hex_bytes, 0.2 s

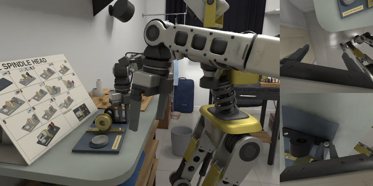R -77 334 826, 0 100 0, 90 0 43, 17. L 17 199 479, -15 99 -2, 58 10 81, 110. Base. Camera 1229, -1 26 97, 100 2 0

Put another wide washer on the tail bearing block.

800800800800800800BE8800800800800800800000800800800
